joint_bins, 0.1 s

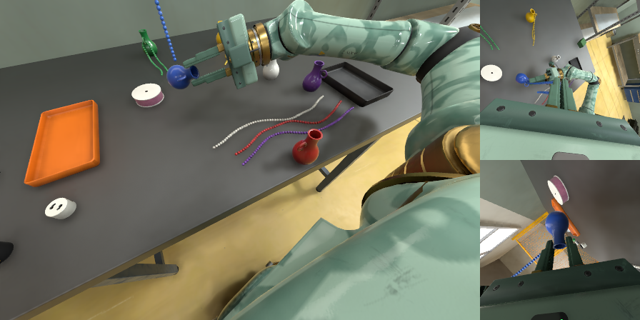R joints 112 78 -83 122 146 -30 -110, 586 -179 96, 43 87 -25, -43 -5 -90, 24. L joints 153 -11 -66 26 -92 109 -24, 592 -140 365, 4 -73 -68, -73 -49 48, 3. Torso joints 60. Camera 269 -45 270, 43 -35 -83, -63 -78 0

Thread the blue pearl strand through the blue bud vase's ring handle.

128 128 128 128 128 128 128 33 128 128 128 128 128 128 128 0 128
